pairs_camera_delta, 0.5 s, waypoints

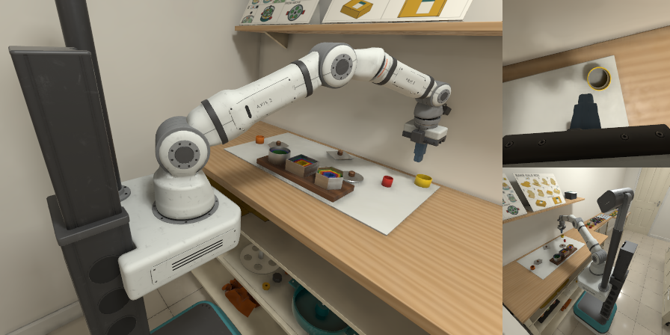R 568 -33 892, 15 83 53, 53 39 -76, 0. Base. Camera 433, 4 -90 -43

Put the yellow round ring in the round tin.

position x=+35 y=+42 z=+10 rotation rx=+0.3 ry=+1.2 rz=-0.1 | base forward=+0 left=+0 turn_left=+0.0
